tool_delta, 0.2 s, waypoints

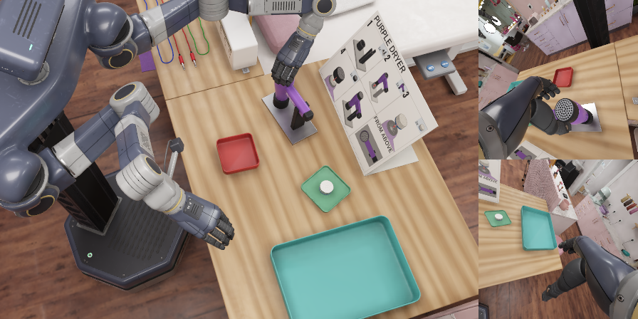R -65 1059 317, 0 100 0, 94 0 -34, 96, tips 15 -12 123, 21 106 124, 4 106 125, -13 107 122, -28 104 102. L 154 1242 853, 0 100 0, 64 0 77, 69, tips 15 -5 124, 21 -89 126, 4 -89 125, -12 -89 122, -27 -90 109. Base. Camera 1450, 1 91 41, 100 -1 0

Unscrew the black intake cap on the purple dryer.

R500500500500500500500 L499501516500500500488t500493500i500504500m500502500r500500500l500500500 B500500500
